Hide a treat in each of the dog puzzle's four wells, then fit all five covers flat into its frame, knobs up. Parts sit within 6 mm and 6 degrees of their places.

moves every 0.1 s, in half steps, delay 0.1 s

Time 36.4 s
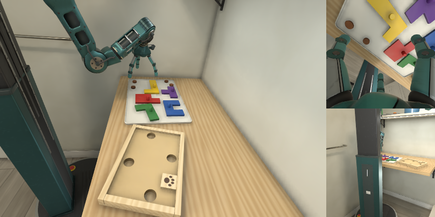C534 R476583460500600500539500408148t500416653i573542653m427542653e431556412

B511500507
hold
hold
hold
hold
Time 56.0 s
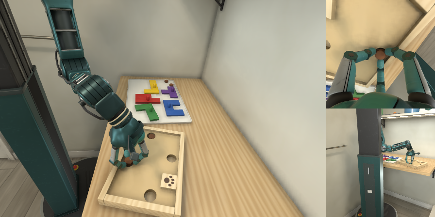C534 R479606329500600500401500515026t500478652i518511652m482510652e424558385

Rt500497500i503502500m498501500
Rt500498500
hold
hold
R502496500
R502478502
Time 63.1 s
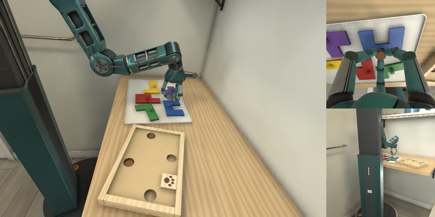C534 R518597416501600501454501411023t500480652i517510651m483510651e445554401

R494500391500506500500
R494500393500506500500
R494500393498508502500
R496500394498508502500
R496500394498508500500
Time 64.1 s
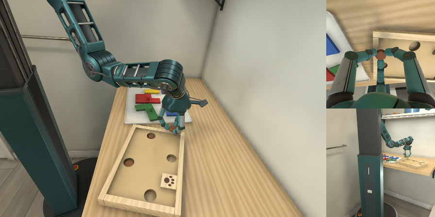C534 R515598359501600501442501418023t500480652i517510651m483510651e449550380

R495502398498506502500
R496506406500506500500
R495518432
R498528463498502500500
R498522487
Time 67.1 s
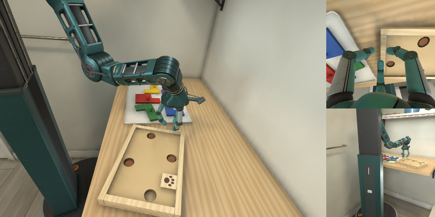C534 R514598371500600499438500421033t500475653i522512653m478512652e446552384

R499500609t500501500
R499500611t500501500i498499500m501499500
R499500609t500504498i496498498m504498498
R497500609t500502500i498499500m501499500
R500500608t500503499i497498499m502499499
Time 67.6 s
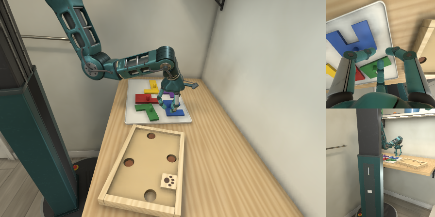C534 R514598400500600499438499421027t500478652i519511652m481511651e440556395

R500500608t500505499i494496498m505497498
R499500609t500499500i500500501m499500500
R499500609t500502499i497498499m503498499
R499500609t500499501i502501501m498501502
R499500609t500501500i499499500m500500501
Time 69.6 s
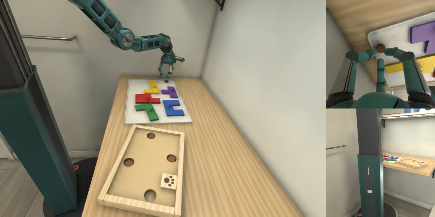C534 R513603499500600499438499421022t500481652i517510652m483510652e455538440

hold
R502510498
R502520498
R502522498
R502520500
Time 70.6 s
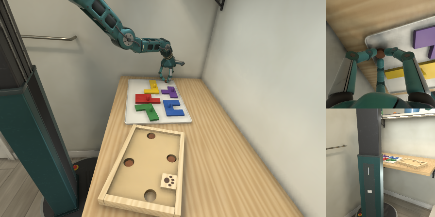C534 R514609498500600500438500421022t500481652i517510652m483510652e456537440

R503500484t500499500
R502500488
R501502496t500496500i503502500m497502500
R499500504t500494500i505503500m495503500
R499500508
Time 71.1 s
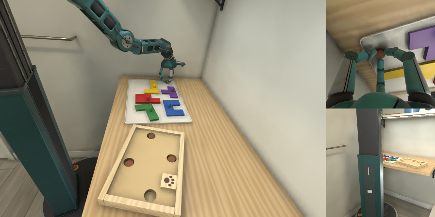C534 R514609496500600500438500421025t500479652i518510652m482511652e455539438

hold
hold
hold
R501504496t500498500i502501500m498501500
R501510494t500502500i498499500m502499500
R501510496t500507500i496498500m507496500
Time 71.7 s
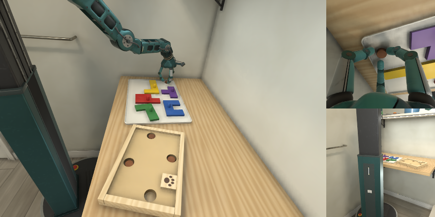C534 R514609496500600500438500421035t500474652i522513652m478513652e455539439

Rt500510500i496498500m508495500
Rt500504500i496498500m504498500
Ri499500500
R500502500t500504498i494497497m505497497
R500500500t500508496i489494495m511494495
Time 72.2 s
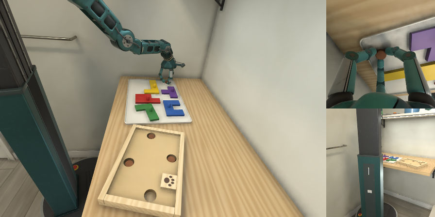C534 R514610496500600500438500421026t500479653i519511653m482510653e455539439

R500488500t500511495i486492493m514492493
R500472498
R504456489500504500500t500507497i492495496m509495496
R510446475500506500500
R523452447500512500500i491495496
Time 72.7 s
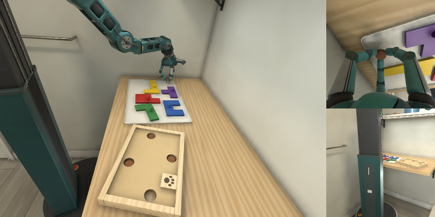C534 R515604494500600500437500422023t500481652i518510652m483510652e454540437

R534466419500518500500t500508497i489494495m511494495
R542482400500522500500t500509496i488493494m512493494
R542494396500522502500t500510496i487493494
R540500395500524502500
R538500397498524500500t500508497i490494495m511494495
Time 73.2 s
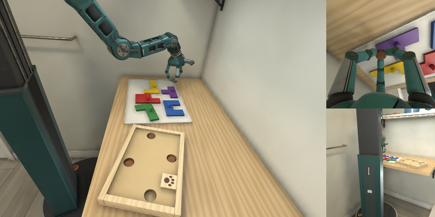C534 R524597472500600501425500434023t500481652i518510652m483510652e454545427

R534500394498524500500t500506497i492495496m509495496
R531500394498524500500
R527500391500524500500t500507497
R525500391500524500500
R521500390498526500500
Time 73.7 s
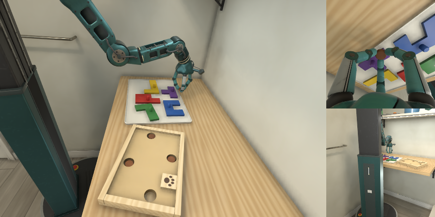C534 R533597443500600501412501453023t500480652i518510652m483510652e455548415

R517500391498526500500
R513500391500526500500
R509500390500524500500
R503500387498526500500
R501500389498526500500
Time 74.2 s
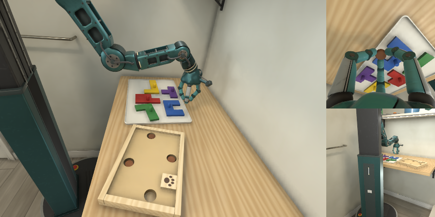C534 R536597414500600501403500474023t500480652i518510652m483510652e454550405

R497500390498526500500
R492500391498524500500
R486500390500524500500
R483500389500522500500
R478500391498520502500
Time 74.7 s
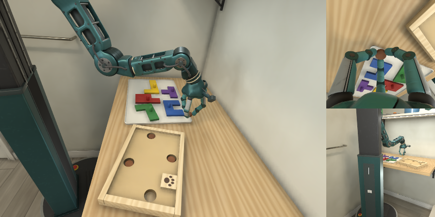C534 R534597385501600501400501497023t500480652i518510652m483510652e452551395

R474500392498520502500
R472500394500522500500
R467500395500522500500
R463500396498522500500
R459500398498522500500
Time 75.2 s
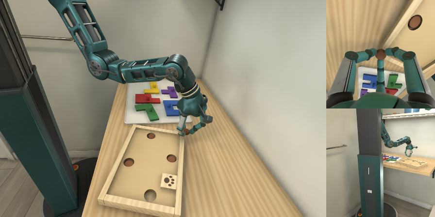C534 R527597356500600501401500517023t500480652i518510652m483510652e450551386

R455500397498522500500
R453500398500522502500
R450500402500524502500
R446500403500526500500
R443500405498528500500
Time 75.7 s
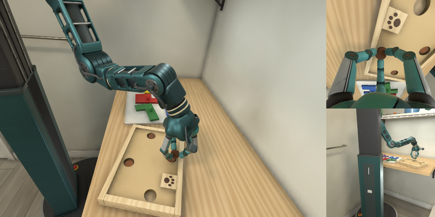C534 R515598330500600501407500537023t500480652i518510652m483510652e447550376

R441500407498528500500
R443502409498528502500
R446504416500528502500
R462518441500522500500i492494496m509494495
R479530468498512500500i492494496m508494496
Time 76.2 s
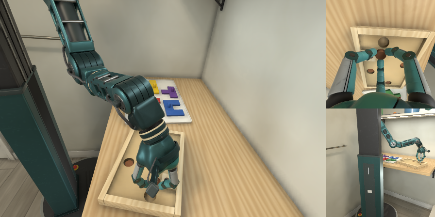C534 R500599306500600501420499559023t500480652i518510652m483510652e443548367

R492522490i492494496m509494495
R498508500i492494496m508494496
Ri492494496m508494496
Ri492494496m508494496
Ri492494496m508494496
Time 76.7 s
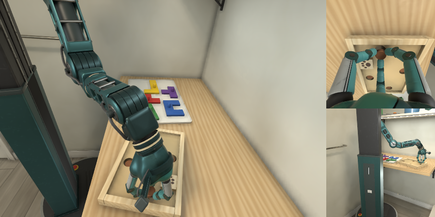C534 R498602304500600500421500562023t500480652i518510652m483510652e442547365

R502508500i492494496m508494496
R504516501i493494496m508494496
R504518501i493494496m508494496
R502514500t500505498i494495497m506495497
Rt500502499i498498499m502498499
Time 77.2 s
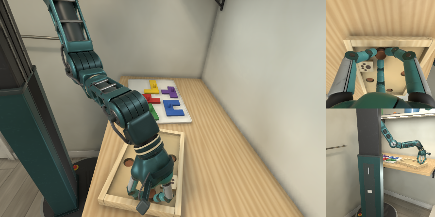C534 R499605304500600500421500562023t500480652i518510652m483510652e442547365

Rt500499500i501500500m499500500
Rt500499500i501501500m499501500
Rt500498500i502501500m498501500
Rt500498500i502501500m498501500
Rt500498500i502501500m498501500
Rt500498500m498501500
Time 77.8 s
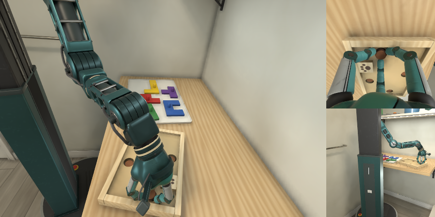C534 R499606304500600500421500562028t500478652i520512652m481511652e442547365

R500496500m498501500
R500476502
R498456510500498500500t500499500
R494452544500486500500
R493460578500472500500
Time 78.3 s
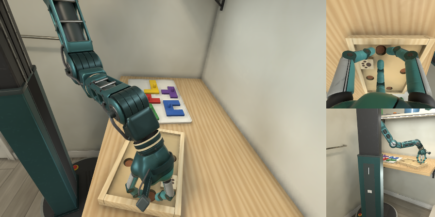C534 R499601304500600500421500561033t500476652i521512652m479512652e442548366

R491478602502464500500m499500500
R490492608502462502500
R489500610502462502500
R489502610502460500500
R491502610502460500500
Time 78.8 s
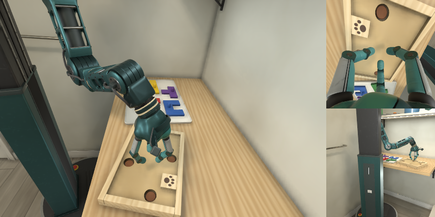C534 R496596329500600499406500535033t500475652i522512652m478512652e434555380

R491502612502460500500
R489500612502462500500
R489500610502462500500
R490502608502462500500
R490502608502460500500
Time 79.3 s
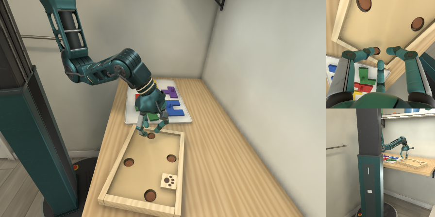C534 R494595358500600499400500500033t500475652i522512652m478513652e424559393

R490500608502460500500t500503499i496498499m504498499
R491500608502462500500t500501500i500500501m501500500
R491500608502462500500t500503499i497498499m503498499
R490500608502462500500t500499501i501501501m499501501
R489500610502462500500
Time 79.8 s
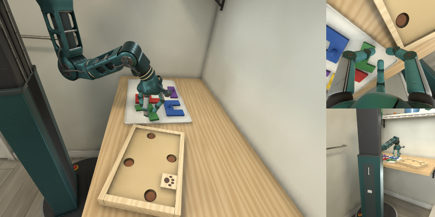C534 R491596386500600499406500465030t500477652i520512652m480512652e415560400

R491500608502462500500
R491502608502462500500
R491502608502462500500
R492504606502462500500
R493506598502466500500
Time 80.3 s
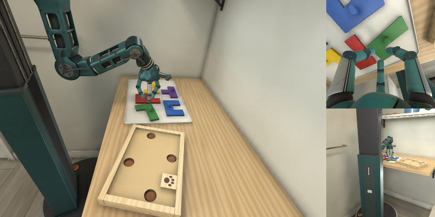C534 R488596415500600499424499435032t500476653i521512653m479512653e412560400

R494518570502476500500
R497528538502488500500
R500522514502496500500
hold
hold
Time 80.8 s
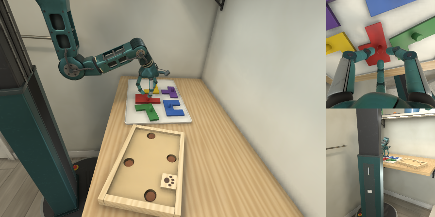C534 R486600431500600499438499422032t500476653i521512653m479512653e414560401

hold
R504512501
R504522501
R504526501
R500524498
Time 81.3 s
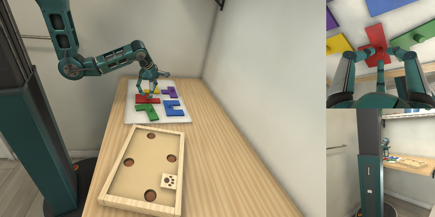C534 R487603431500600500438500422032t500476653i521512653m479512653e414560401

R500518500
R500514500t500503500i497498500m503498500
R500508500t500509500i492496500m508496500
R500506500t500504499i498499499m502499499
Rt500507497i491495496m509495496
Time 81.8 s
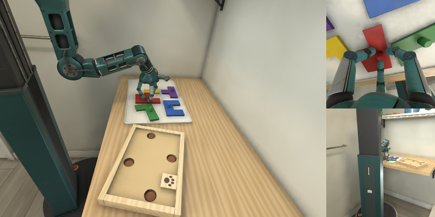C534 R487607431500600500438500422026t500479653i518511653m481511653e413560400

Rt500504500i496498500m504498500
Rt500503501i497498501m503498501
R500496500t500499500i501500500m499500500
R500488500t500505497i492496495m508495495
R500474498t500511493i485492490m515491490
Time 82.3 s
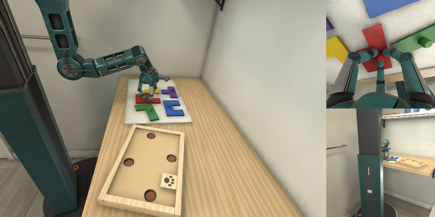C534 R487607431500600500438500422016t500484653i514508653m486508653e413560400

R501460492t500513493i484491490m516491490
R502452478
R503452450502504500500t500511494
R506460420502508500500i486492492
R509474402500510500500
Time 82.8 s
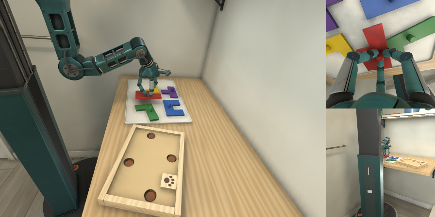C534 R488597426500600500437500422013t500485651i512507650m488507651e414560401

R510488394500510500500
R509496392500512502500
R508500394500512502500
R510500394500510502500
R510500392500510500500
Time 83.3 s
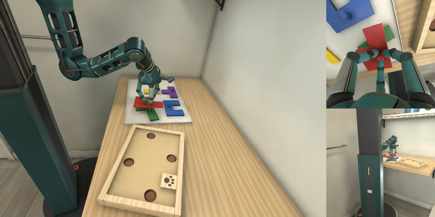C534 R490594398500600502429501429013t500485651i512507650m488507651e417560399

R509500392500510500500
R509500392500510500500
R509500392500510502500
R508500394500512502500
R510502396500512500500
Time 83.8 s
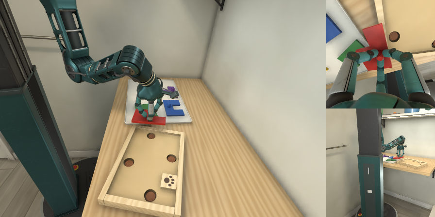C534 R492594370500600503423502436013t500485651i512507650m488507651e427559391

R508506406500510500500
R505518434
R502528466498502500500
R500520488498502500500
hold
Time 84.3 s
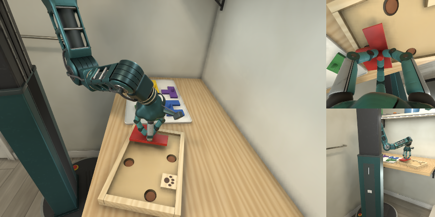C534 R494598350500600504419502441013t500485651i512507650m488507651e433556381

hold
hold
R500500500
R500504500502500500500
R502506500508500503500
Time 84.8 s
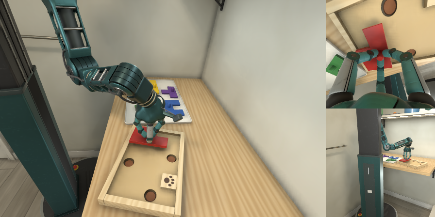C534 R494599349500600503419502442013t500485651i512507650m488507651e433556381

R502508500508500503500
R500508500
R500510500502500500500
R500508500
R500508500
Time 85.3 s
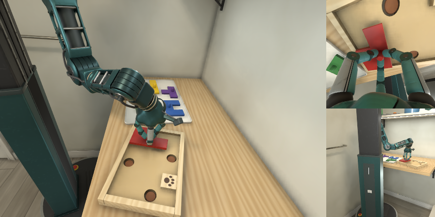C534 R494601349498600508419503442013t500485651i512507650m488507651e434555380

R498508502i487491492m514491491
R495508503i487491492m514491491
R498506502i487491492m514490491
R498504500i487491492m514490491
Ri487491492m514490491
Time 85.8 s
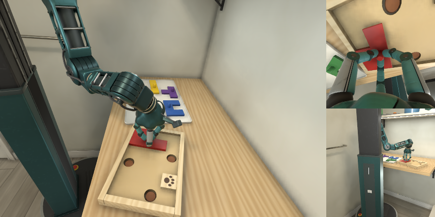C534 R494603350498600508419503442012t500485651i512507650m488507651e433556381

Ri487491492m514490491
Ri487491492m513490491
Ri488491492m513490491
Rt500506497i494495496m507495496
Rt500501500i500500501m500500501
Rt500499500i501500500m499500500
Rt500498500i501501500m499501500
Ri501501499m499501499
hold
Rt500499500
hold
